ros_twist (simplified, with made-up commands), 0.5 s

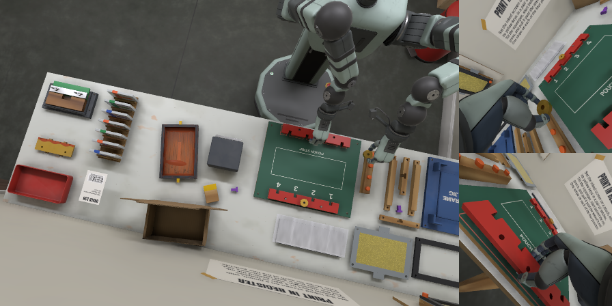R 449 2 42, 8 -2 -100, 100 6 8, 32, tips 11 8 104, 15 53 105, 3 53 105, -9 53 103. L 507 152 177, -1 0 -100, -100 0 1, 14, tips 12 -20 104, 12 -56 105, 5 -37 53, -8 -36 48. Base. Camera 756 -284 1097, -16 -3 -99, -22 97 1

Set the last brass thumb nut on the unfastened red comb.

right_twist: {linear: {x: 0.001, y: 0.000, z: -0.023}, angular: {x: 0.00, y: 0.00, z: 0.00}}
right_gripper: {position: 0.017}
right_thumb: {thumb_x: 0.000, thumb_y: 0.000, thumb_z: 0.000}
right_index: {index_x: 0.000, index_y: 0.000, index_z: 0.000}
right_middle: {middle_x: 0.000, middle_y: 0.000, middle_z: 0.000}
right_ring: {ring_x: 0.000, ring_y: 0.000, ring_z: 0.000}
left_twist: {linear: {x: 0.001, y: 0.000, z: 0.000}, angular: {x: 0.00, y: 0.00, z: 0.00}}
left_gripper: {position: 0.000}
left_thumb: {thumb_x: 0.000, thumb_y: 0.000, thumb_z: 0.000}
left_index: {index_x: 0.000, index_y: 0.000, index_z: 0.000}
left_middle: {middle_x: 0.000, middle_y: 0.000, middle_z: 0.000}
left_ring: {ring_x: 0.000, ring_y: 0.000, ring_z: 0.000}
cmd_vel: {linear: {x: 0.000, y: 0.000}, angular: {z: 0.000}}
